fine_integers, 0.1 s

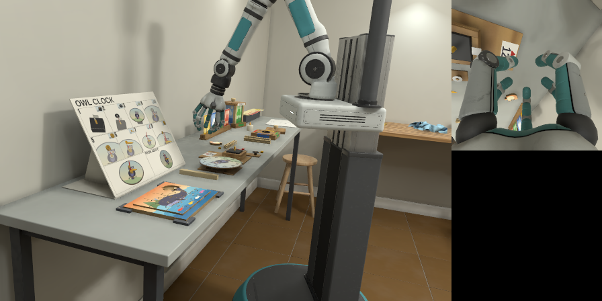R 455 -172 122, 25 -10 -96, 54 -81 23, 59, tips 0 -37 146, 36 -12 147, 22 30 147, -22 30 147, -36 -11 147. Base. Camera 438 1345 388, -5 -97 -23, -100 3 6
45451,-17214,12212,28174,8720,3205,5899,0,-3741,14641,3576,-1157,14667,2223,3015,14669,-2237,3023,14690,-3562,-1123,14667,0,0,0

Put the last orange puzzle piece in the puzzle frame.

44470,-21995,12237,29202,4230,3342,5898,0,-3723,14635,3529,-1141,14661,2236,3018,14664,-2173,2941,14680,-3495,-1112,14656,-3,-4,0
